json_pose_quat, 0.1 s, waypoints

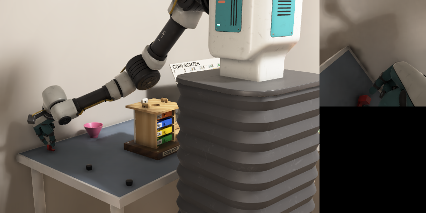R 293 -670 31, -29 -9 -95, 31 -95 0, 11, tips 15 28 124, 15 65 126, 6 43 74, -10 40 66, -22 39 60. Base. Camera 831 678 516, -60 -76 -24, -78 62 -1
{"arm": {"position": [0.293, -0.670, 0.031], "rotation": [0.023, 0.976, 0.153, -0.154], "gripper": 0.011, "thumb": [0.015, 0.028, 0.124], "index": [0.015, 0.065, 0.126], "middle": [0.006, 0.043, 0.074], "ring": [-0.010, 0.040, 0.066], "little": [-0.022, 0.039, 0.060]}, "base": [0.000, 0.000, 0.000]}

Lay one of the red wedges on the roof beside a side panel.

{"arm": {"position": [0.293, -0.670, 0.023], "rotation": [0.025, 0.975, 0.159, -0.155], "thumb": [0.015, 0.027, 0.125], "index": [0.016, 0.066, 0.126], "little": [-0.021, 0.039, 0.060]}}
